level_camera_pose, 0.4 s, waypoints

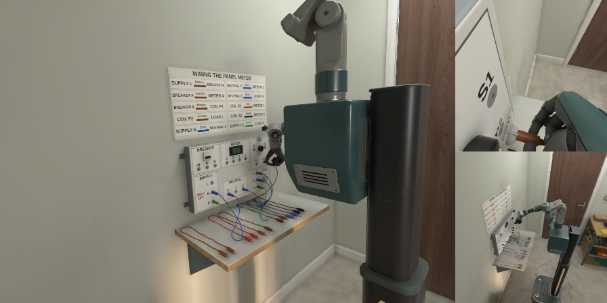R 209 282 1240, -49 85 18, 79 35 50, 1, tips 18 34 106, 19 56 108, 7 46 63, -10 43 55, -22 42 50. Base. Camera 474, -1 15 99, 100 6 0
R552571560451585518579535550001t500500500i500500500m500500500r500500500l500500500 B500500500

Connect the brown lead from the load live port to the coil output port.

R552570561451585518579535551000t502512494i502489494l501500500
